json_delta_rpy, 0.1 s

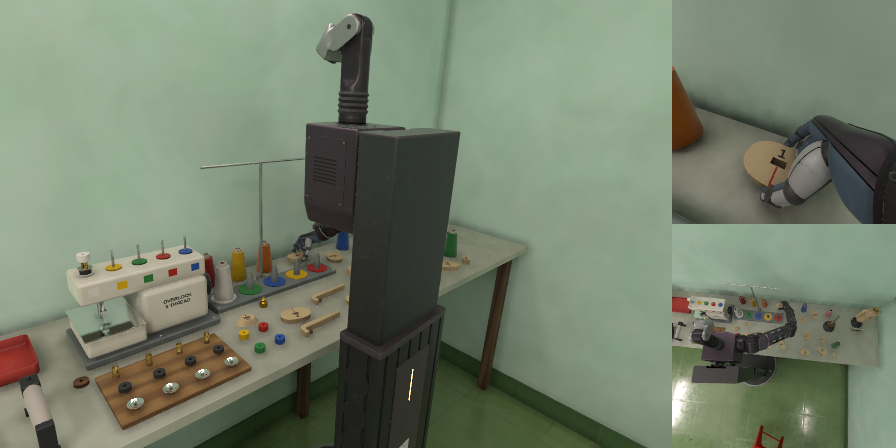R 530 -309 22, 9 49 -87, 99 -15 2, 33, tips 12 7 104, 12 69 105, 5 37 56, -8 34 51, -17 33 45. Base. Camera -542 716 625, 63 -72 -30, -74 -67 5

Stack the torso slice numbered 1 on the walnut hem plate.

{"arm": {"position": {"x": -8.4, "y": 4.8, "z": 2.0}, "rotation": {"roll": -0.2, "pitch": 0.0, "yaw": -0.5}, "grip": 0.23, "middle": {"middle_x": 0.0, "middle_y": 0.0, "middle_z": -1.5}, "little": {"little_x": 0.0, "little_y": 1.1, "little_z": -0.5}}}
